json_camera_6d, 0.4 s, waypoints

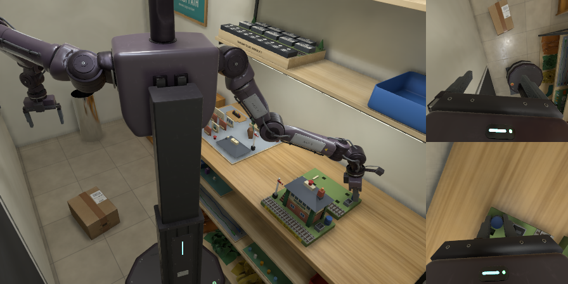R 611 232 1263, 23 85 47, -40 53 -75, 26. L -726 -85 1291, -5 81 59, 95 -14 28, 110. Base. Camera 941, 5 -80 -59
{"right": {"position": [0.611, 0.232, 1.263], "rotation": [0.886, 0.013, -0.464, -0.401, 0.528, -0.749], "gripper": 0.026}, "left": {"position": [-0.726, -0.085, 1.291], "rotation": [-0.308, -0.575, 0.758, 0.950, -0.143, 0.277], "gripper": 0.110}, "base": [0.000, 0.000, 0.000]}

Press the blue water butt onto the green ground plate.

{"right": {"position": [0.611, 0.230, 1.262], "rotation": [0.884, 0.007, -0.467, -0.400, 0.525, -0.751], "gripper": 0.022}, "left": {"position": [-0.727, -0.085, 1.291], "rotation": [-0.308, -0.574, 0.759, 0.950, -0.144, 0.277], "gripper": 0.110}, "base": [0.000, 0.000, 0.000]}
